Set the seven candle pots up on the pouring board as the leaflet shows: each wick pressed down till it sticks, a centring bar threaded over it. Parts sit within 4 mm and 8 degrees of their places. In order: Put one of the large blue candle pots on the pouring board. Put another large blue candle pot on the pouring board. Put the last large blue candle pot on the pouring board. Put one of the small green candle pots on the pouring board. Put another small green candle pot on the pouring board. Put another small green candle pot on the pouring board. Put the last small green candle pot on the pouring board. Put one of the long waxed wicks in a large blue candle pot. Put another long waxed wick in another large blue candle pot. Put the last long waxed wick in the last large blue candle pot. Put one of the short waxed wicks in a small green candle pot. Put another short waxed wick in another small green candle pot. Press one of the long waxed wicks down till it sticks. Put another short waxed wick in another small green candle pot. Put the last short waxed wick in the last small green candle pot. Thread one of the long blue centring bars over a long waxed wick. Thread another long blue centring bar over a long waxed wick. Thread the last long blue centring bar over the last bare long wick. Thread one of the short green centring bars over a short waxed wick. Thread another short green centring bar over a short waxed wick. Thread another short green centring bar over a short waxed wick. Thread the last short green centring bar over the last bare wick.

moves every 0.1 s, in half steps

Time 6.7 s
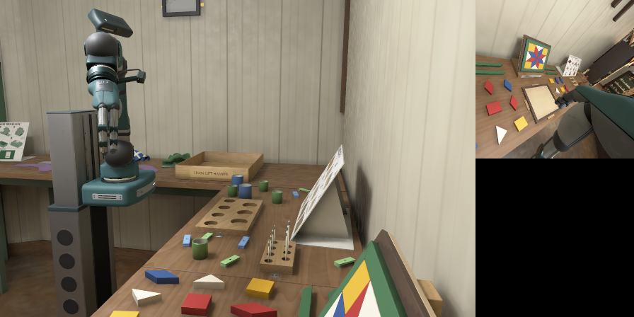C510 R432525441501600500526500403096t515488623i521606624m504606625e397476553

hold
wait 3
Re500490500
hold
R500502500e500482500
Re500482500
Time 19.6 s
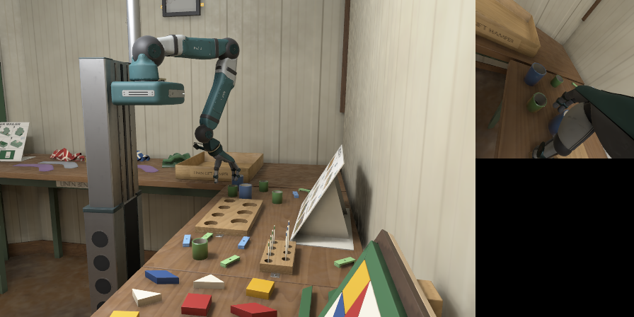C510 R487589637500600500582500557079t515500624i521594625m504594625e490453635

B517500500
B533500500
R508502498500500500500 B544500500
B546500501
B538500501
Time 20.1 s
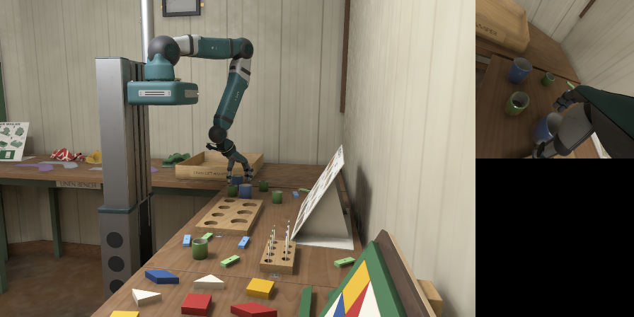C510 R503589635500600500582500557079t515500624i521594625m504594625e506454633

B522500500
hold
hold
hold
hold
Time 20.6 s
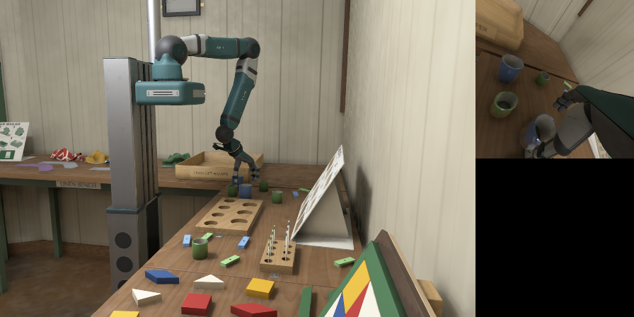C510 R508589635500600500582500557079t515500624i521594625m504594625e511453632

R504506499
R507528502
R511550503500502500500
R511556501
R506544500
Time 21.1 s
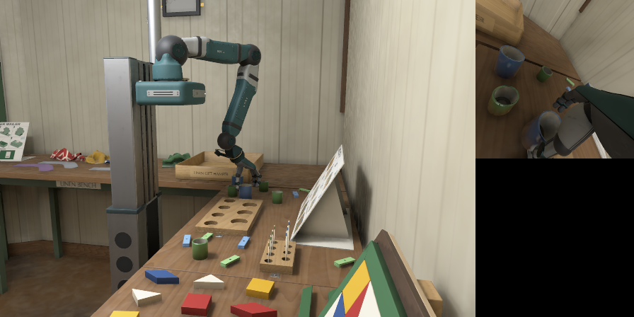C510 R510598635500600500583500556079t515500624i521594625m504594625e512461632

R500524500
R498508501
hold
hold
Rt500506500i500494500m500495500
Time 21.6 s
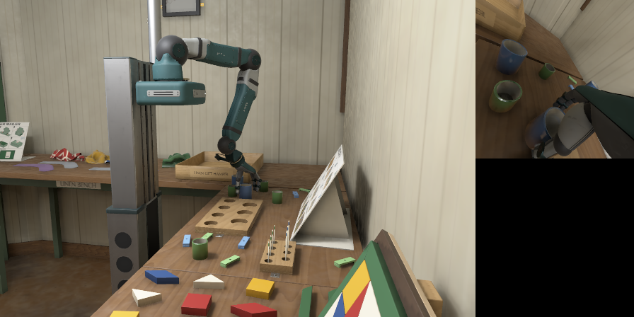C510 R510601635500600500583500556079t515500624i521594625m504594625e512464632

hold
Rt500505500i500494500m500495500
Rt500501500i500494500m500495500
Ri500494500m500495500
Ri500494500m500495500
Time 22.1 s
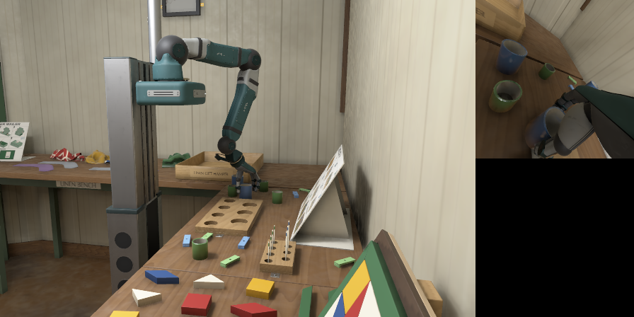C510 R510601635500600500583500556066t515504624i521584625m504586625e512464632

Ri500495500m500495500
Ri500495500m500495500
Ri500495500m500495500
Ri500495500m500495500
Ri500495500m500495500
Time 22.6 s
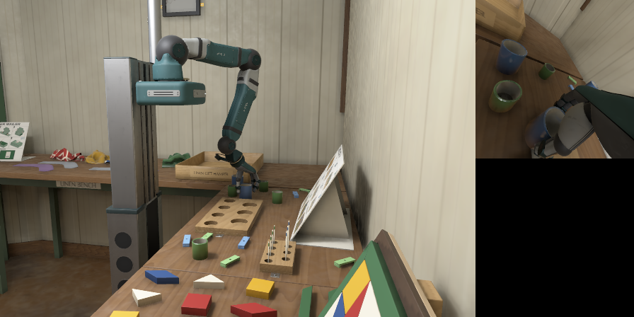C510 R510601635500600500583500556058t516504624i521576625m504578625e512464632

Ri500496500m500495500
Ri500501500m500495500
Ri500501500m500495500
R499500498m500495500
Rt500507500i500497499m500499499
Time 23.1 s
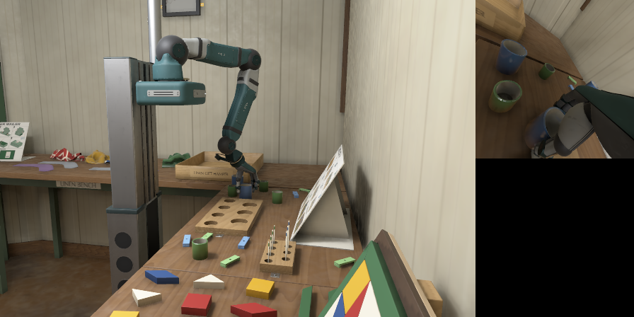C510 R510601635500600500583500556054t516504624i521575625m504572626e512464632

Rt500519499i500490498m500496498
Rt501529497i499484496m500492497
R501494498t501531496i499482496m500490497
R501468489500502500500t502531495i499480495m500488496
R499444475500506500500
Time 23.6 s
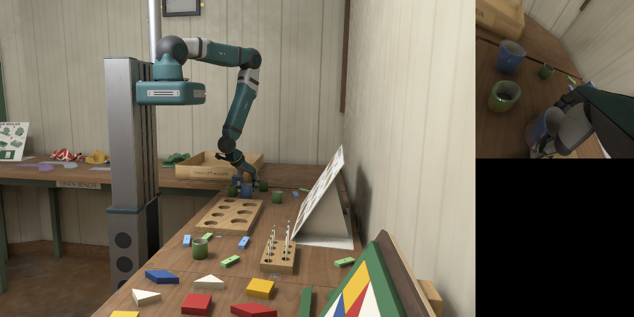C510 R510598634500600500583500556050t515508624i521573625m504572625e512462631

R495444441500518500500m501488497
R492460406500528500500
R492480385500536500500
R493494383500538500500
R493500387498540501500
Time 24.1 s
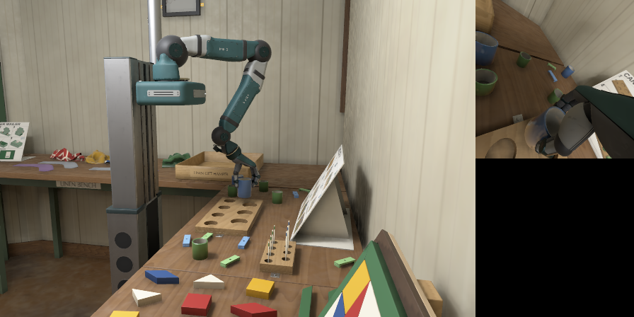C510 R508590612500600501594500534050t515508624i521573625m504572625e522459613

R492500392498540501500
R493500395500542500500
R492502398500542500500
R493500402498540501500
R494500404498540501500
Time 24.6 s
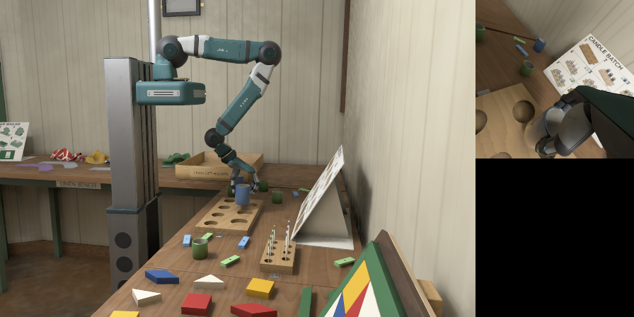C510 R506590587500600501600500499050t515508624i521573625m504572625e527463583

R492500404498540501500
R492500404498540501500
R491502402500542500500
R493504402499540498500
R492512412498534501500
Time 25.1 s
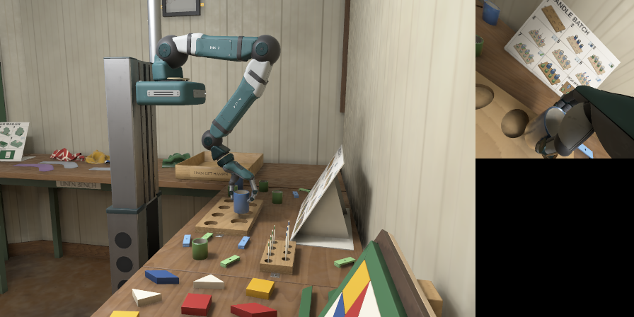C510 R504590563500600501593500463050t515508624i521573625m504572625e521463553

R493518429498526501500
R495514457498516501500
hold
hold
hold
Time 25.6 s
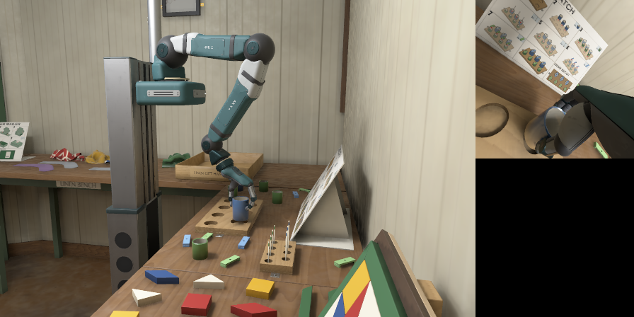C510 R504593554500600500588500452050t515508624i521573625m504572625e516464542

R494502495500502500500
R491506492500504500500
R494506494500504500500
hold
hold
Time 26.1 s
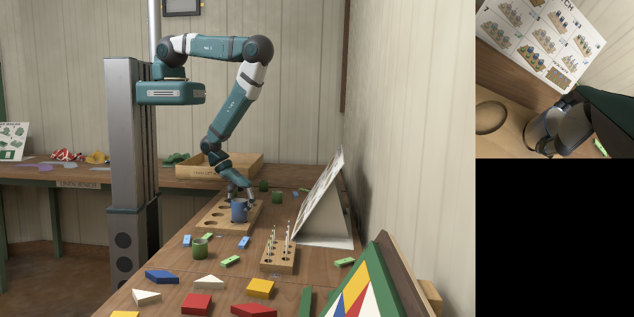C510 R502594552500600500587500450050t515508624i521573625m504572625e515465541

hold
R500508500
R500518500
R500524500
R500522500
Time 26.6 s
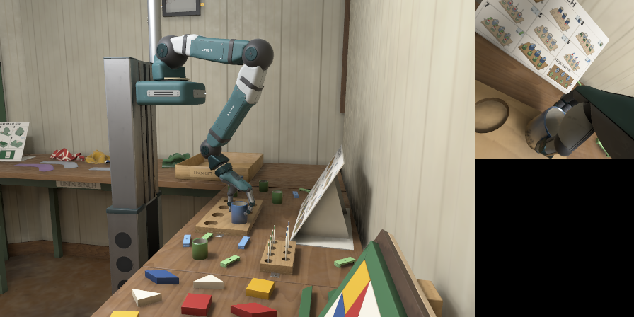C510 R503598552500600500587500450050t515508624i521573625m504572625e515468541

R500514500
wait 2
R500502500t502524497i500486497m500491497
Rt500508500i500495499m500497499
Rt500499500i500501500m500501500
Rt500497500i500503500m500503500
Rt500496500i500505500m500505500
Rt500486499i500521500m500522500
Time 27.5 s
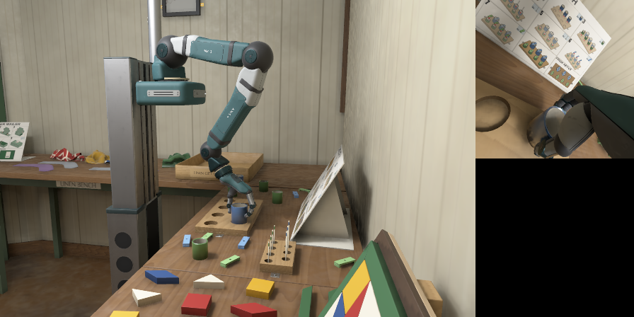C510 R502599552500600500587500450057t515504624i521576625m504575625e515470541

Rt500490500i500519500
Rt500498500i500512500
R500494500t500505500m500504499
R500466500
R499438504500498500500t500502500
